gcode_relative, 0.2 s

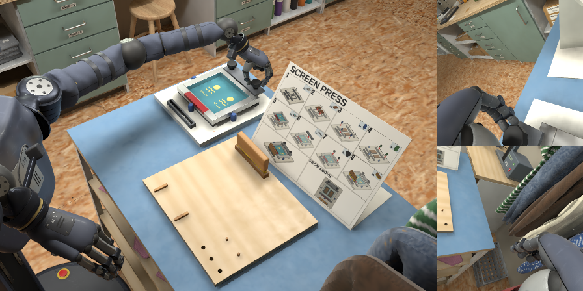R 362 -201 1199, 0 0 -100, 100 0 0, 96, tips 15 -12 123, 21 106 124, 4 106 125, -13 107 122, -28 104 102. L 602 661 950, 0 0 -100, -99 -12 0, 32, tips 15 -23 125, 24 -70 125, 6 -70 125, -10 -41 57, -22 -41 52. Base. Camera 659 -585 1933, -10 68 -72, 99 15 0

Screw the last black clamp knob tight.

T2 G91 G1 X-0.9 Y0.0 Z-0.1 A0.1 B0.1 C16.8 S38.6
T2 M100 (thumb) -0.4 2.1 0.3
T2 M100 (index) 0.7 -3.2 0.2
T2 M100 (middle) 0.0 -2.5 0.2
